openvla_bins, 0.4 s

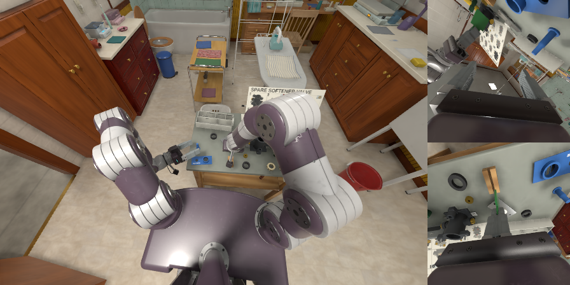R 93 38 757, 3 20 98, -100 -7 4, 3. L -106 23 744, 85 -40 34, -50 -41 77, 94. Base. Camera 773, 0 -53 -85

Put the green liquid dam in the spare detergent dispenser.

108 62 149 127 130 132 0 128 128 129 128 128 128 255 128 128 128
